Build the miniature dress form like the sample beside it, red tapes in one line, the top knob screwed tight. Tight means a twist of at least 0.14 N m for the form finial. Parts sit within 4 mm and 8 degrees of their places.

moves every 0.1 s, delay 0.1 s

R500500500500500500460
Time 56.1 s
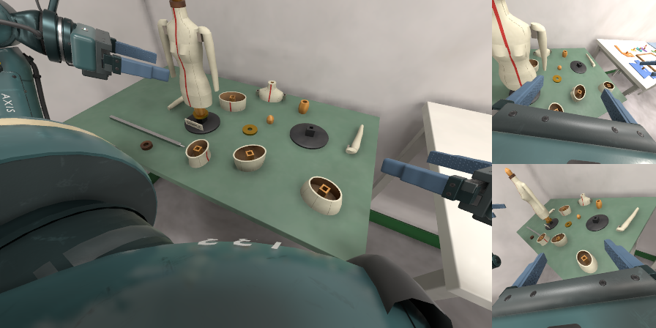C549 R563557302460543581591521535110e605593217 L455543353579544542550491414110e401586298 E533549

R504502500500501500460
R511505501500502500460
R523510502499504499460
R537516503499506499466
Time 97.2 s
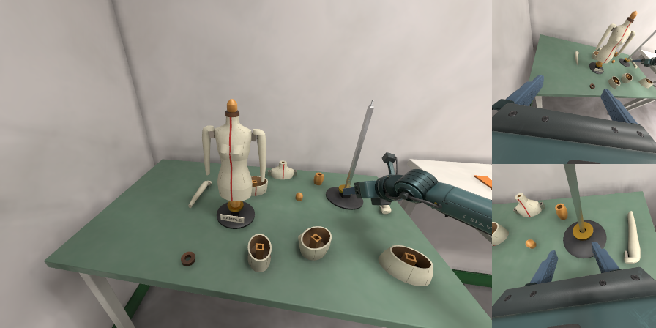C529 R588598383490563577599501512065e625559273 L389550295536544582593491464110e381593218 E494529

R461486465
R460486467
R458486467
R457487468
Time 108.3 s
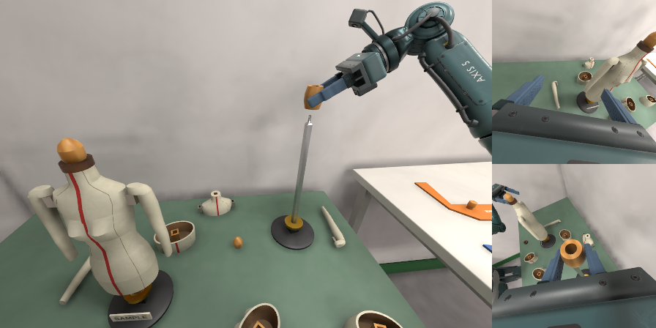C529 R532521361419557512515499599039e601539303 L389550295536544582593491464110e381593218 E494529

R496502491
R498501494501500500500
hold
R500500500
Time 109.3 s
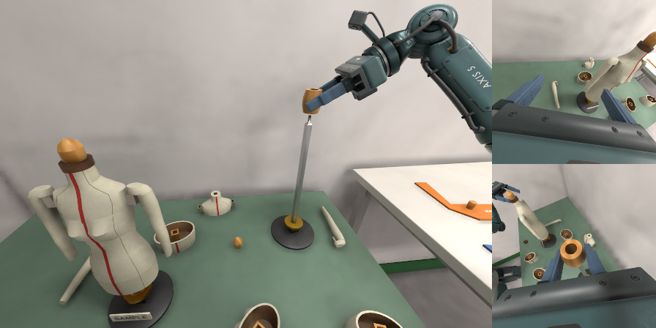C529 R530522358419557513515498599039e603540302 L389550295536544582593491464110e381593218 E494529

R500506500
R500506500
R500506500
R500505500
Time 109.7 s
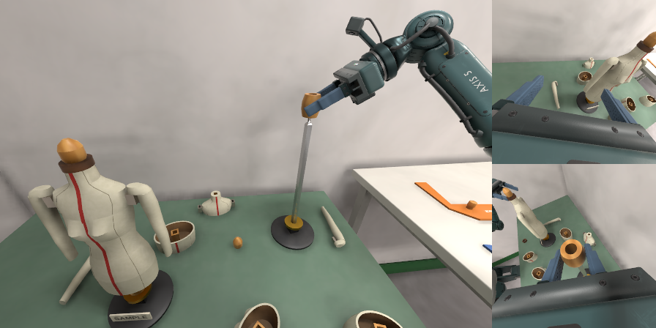C529 R530524358419558513515498599039e604542301 L389550295536544582593491464110e381593218 E494529

R500505500
R500506500
R500506500
R500506500
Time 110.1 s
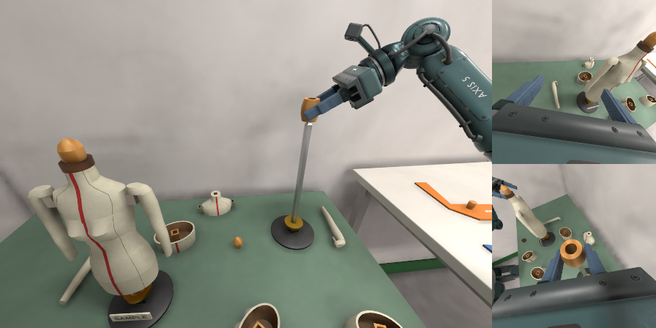C529 R530527358419558513515498599039e605543301 L389550295536544582593491464110e381593218 E494529

R500505500
R500504500
R500504500
R500503500
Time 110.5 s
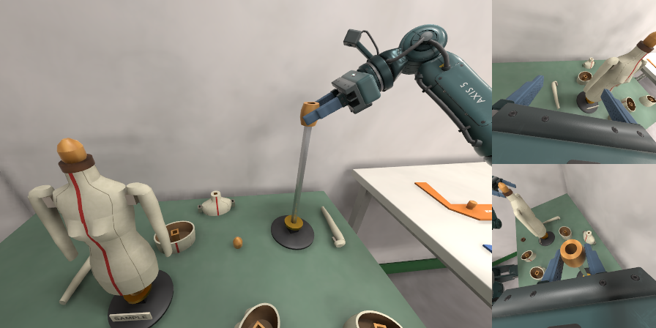C529 R530529358419558513515498599039e605544300 L389550295536544582593491464110e381593218 E494529

hold
hold
R501508500
R501518500
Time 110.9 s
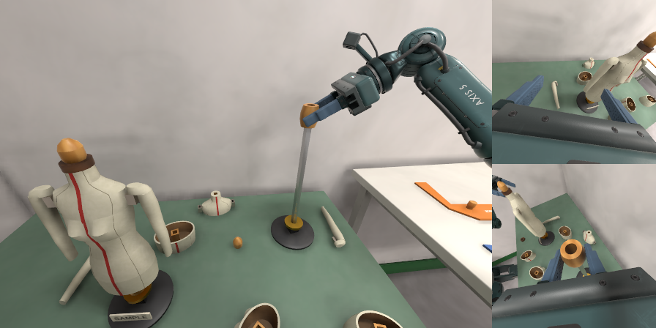C529 R530530358419558513515498599039e605544300 L389550295536544582593491464110e381593218 E494529

R501533501
R501544501
R502554501499500500500
R501559501
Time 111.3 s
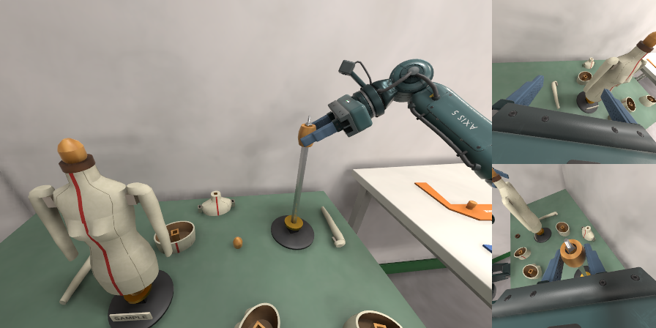C529 R531544359419557514515497599039e609550297 L389550295536544582593491464110e381593218 E494529

R501558501
R501557501
R502557501e505516490
R502557500499499500500
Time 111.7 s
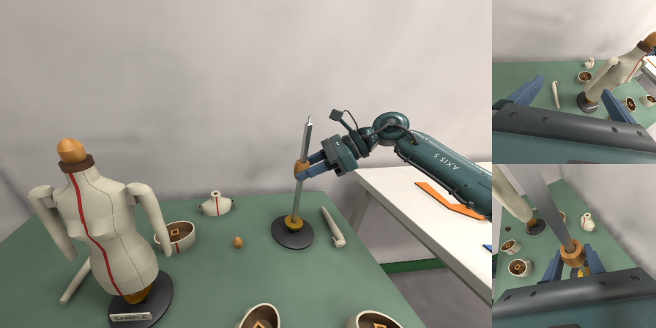C529 R531568360419557514515498599039e612560292 L389550295536544582593491464110e381593218 E494529

R502556500
R502558500
R502557499
R502553499
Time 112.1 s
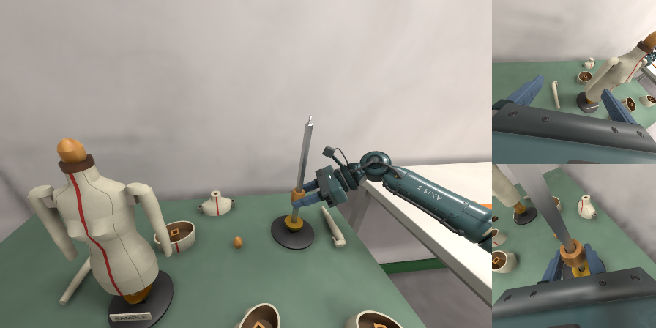C529 R532591361419556514515498599039e613568288 L389550295536544582593491464110e381593218 E494529

R502541498
R502528497
R501515496
hold
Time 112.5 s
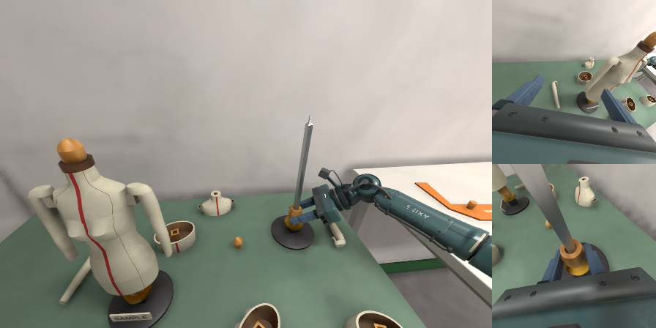C529 R532605362418556514515497599039e611574287 L389550295536544582593491464110e381593218 E494529

hold
hold
R501505497496499500500
R501508498495499500500
R501508498495499500500
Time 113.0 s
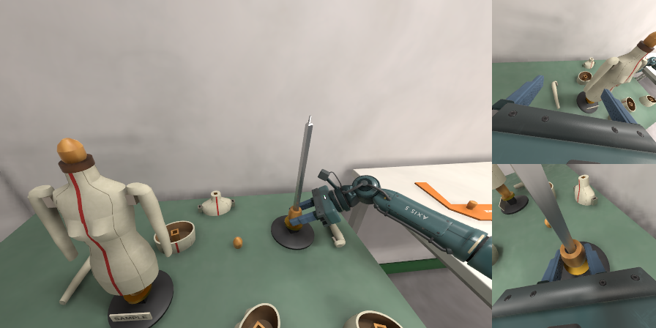C529 R532606362418556514515498599039e611574287 L389550295536544582593491464110e381593218 E494529

R501505497497499500525
R501504497
hold
hold
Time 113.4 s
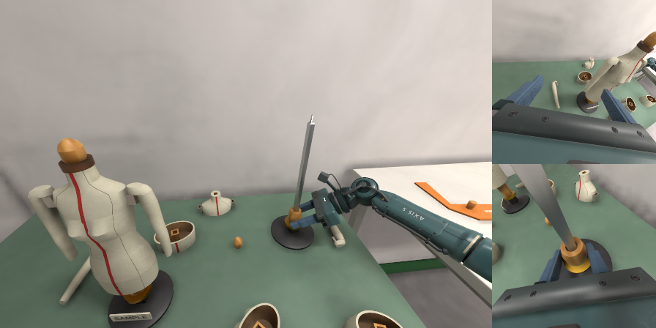C529 R532608361418556511514501599050e610575287 L389550295536544582593491464110e381593218 E494529

hold
hold
R501499500
R505496500
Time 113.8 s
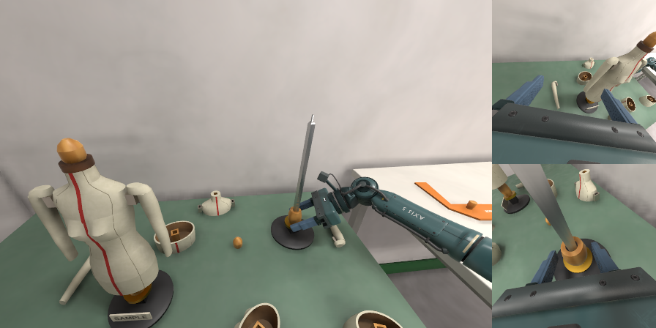C529 R532608361418556511514502599064e610575288 L389550295536544582593491464110e381593218 E494529

R511492499
R520485497
R527481494500500500540
R525478486499500500540
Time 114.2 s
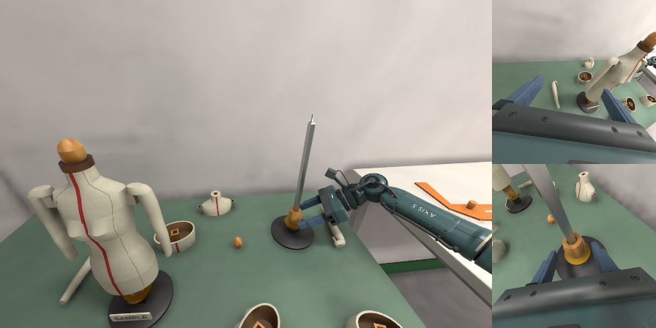C529 R538603361418556511514502599064e612573286 L389550295536544582593491464110e381593218 E494529

R519479476498500500540
R510480463497499500534
R503481454497498500500
R493482450497497500500
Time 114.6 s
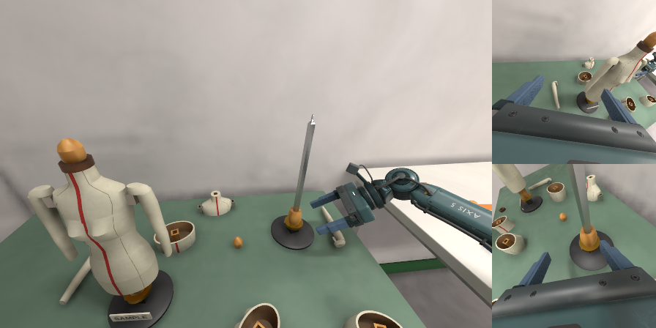C529 R545595349418557509514504599098e621567277 L389550295536544582593491464110e381593218 E494529

R483482451497497500500
R471486458498496500500
R461489465499495500500
R453494477499494501500
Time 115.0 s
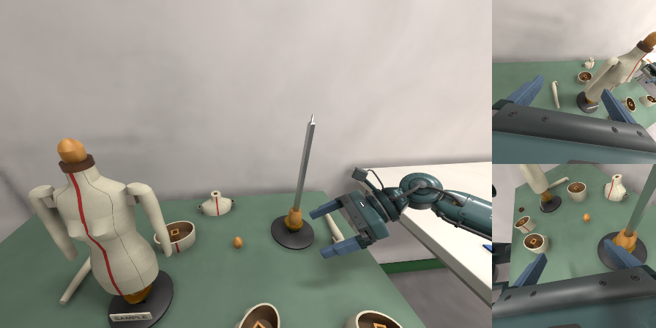C529 R537589330418558503509507599109e627560268 L389550295536544582593491464110e381593218 E494529

R448498487500494501500e483516529
R446501497501495501500
R446502503502495501500
R447504509502496500500
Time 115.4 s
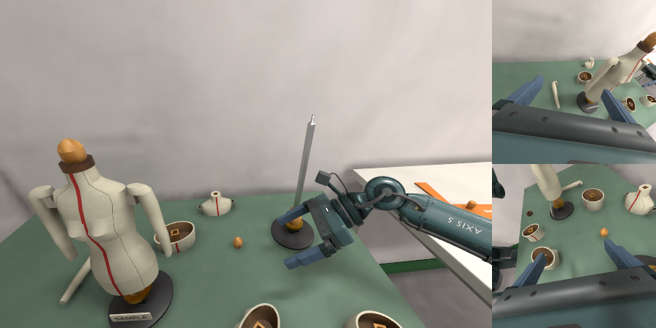C529 R515588325418557497501507600109e621566278 L389550295536544582593491464110e381593218 E494529

R447504513502496500500
R448505517502496500500
R450506520502496501500
R452506523502496501500
